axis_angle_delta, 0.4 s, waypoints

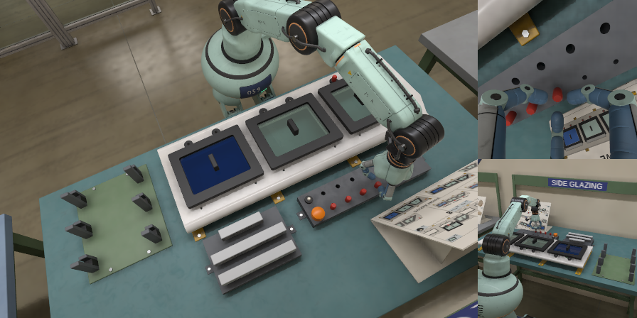R 644 102 51, -1 0 -100, 88 48 0, 29, tips 0 -23 133, 20 12 133, -20 11 132. Base. Camera 809 -328 866, -46 11 -88, 43 90 -11

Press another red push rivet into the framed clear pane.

position: 0.1 0.0 -1.7; rotation: -0.08 -1.00 0.03 0.4; gripper: 3.0; thumb: 0.0 -0.1 0.0; index: 0.0 -0.1 0.0; middle: 0.0 0.0 0.0
